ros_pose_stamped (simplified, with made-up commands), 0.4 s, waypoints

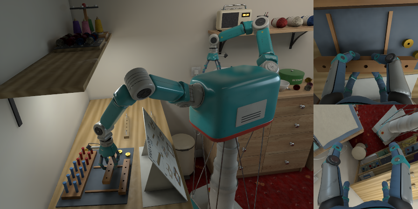R 429 -197 310, 0 0 -100, 0 100 0, 126, tips 0 -73 123, 72 0 123, 0 72 123, -72 0 123. L 71 672 80, 0 0 -100, 95 32 0, 42, tips 0 26 123, 27 0 122, 0 -29 122, -29 0 123. Base. Camera -775 791 792, 82 -37 -44, -43 -90 -5
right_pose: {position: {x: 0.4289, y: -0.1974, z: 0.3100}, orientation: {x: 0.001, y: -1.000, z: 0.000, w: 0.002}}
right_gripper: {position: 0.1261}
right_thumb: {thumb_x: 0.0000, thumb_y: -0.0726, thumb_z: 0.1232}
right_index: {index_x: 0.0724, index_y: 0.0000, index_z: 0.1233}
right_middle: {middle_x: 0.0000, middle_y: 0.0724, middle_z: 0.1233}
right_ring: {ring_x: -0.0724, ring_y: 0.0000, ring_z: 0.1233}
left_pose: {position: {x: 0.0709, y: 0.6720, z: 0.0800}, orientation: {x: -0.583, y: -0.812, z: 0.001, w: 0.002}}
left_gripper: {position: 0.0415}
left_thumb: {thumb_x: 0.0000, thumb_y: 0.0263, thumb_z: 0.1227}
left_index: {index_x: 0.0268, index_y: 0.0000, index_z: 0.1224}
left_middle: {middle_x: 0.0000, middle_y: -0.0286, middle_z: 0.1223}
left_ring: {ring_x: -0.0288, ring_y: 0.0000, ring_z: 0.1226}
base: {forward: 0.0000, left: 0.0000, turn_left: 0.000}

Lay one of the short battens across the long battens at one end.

right_pose: {position: {x: 0.4294, y: -0.1976, z: 0.3097}, orientation: {x: 0.000, y: -1.000, z: -0.001, w: 0.002}}
left_pose: {position: {x: 0.1665, y: 0.6149, z: 0.0936}, orientation: {x: -0.742, y: -0.671, z: 0.001, w: 0.000}}
left_gripper: {position: 0.0266}
left_thumb: {thumb_x: 0.0000, thumb_y: 0.0036, thumb_z: 0.1119}
left_index: {index_x: -0.0024, index_y: 0.0000, index_z: 0.1067}
left_middle: {middle_x: 0.0000, middle_y: 0.0023, middle_z: 0.1062}
left_ring: {ring_x: 0.0022, ring_y: 0.0000, ring_z: 0.1066}
